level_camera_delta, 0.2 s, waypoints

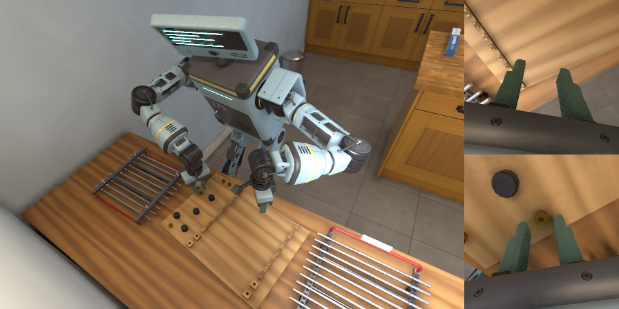R -211 908 693, 0 100 0, -87 0 -50, 28. L 42 769 507, 0 100 1, -15 -1 99, 38. Base. Camera 1754, -5 71 70, 100 8 0

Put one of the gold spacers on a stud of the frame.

R500521500500499500500 L500500499 B500500500
